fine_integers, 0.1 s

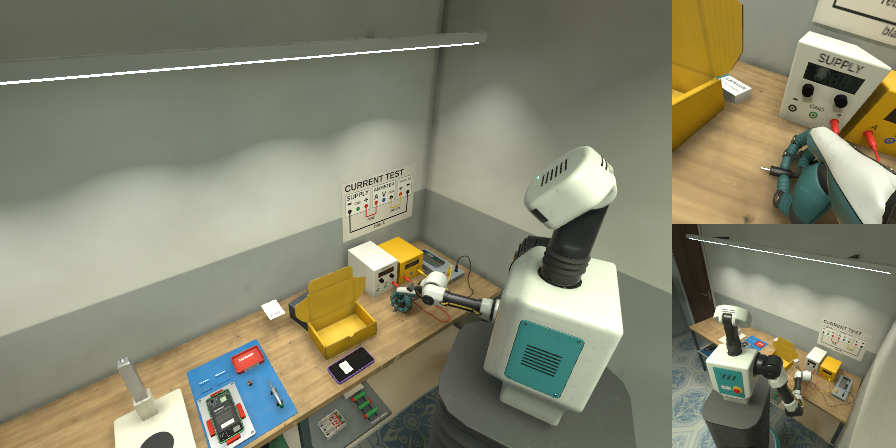R 434 -363 -3, 17 33 -93, 88 -47 0, 0, tips 17 35 106, 21 55 107, 7 43 65, -10 41 58, -21 40 53. Base. Camera 57 614 999, 49 -72 -50, -84 -54 -4
43358,-36297,-278,-24881,-14896,-4826,0,1660,3511,10569,2081,5482,10731,675,4340,6542,-978,4050,5838,-2125,3987,5311,0,0,0

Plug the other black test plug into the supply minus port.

43548,-36268,1577,-25022,-14683,-4862,33,1860,4311,10169,1981,4782,10331,675,4440,6342,-986,4132,5683,-2125,4087,5111,6,12,0
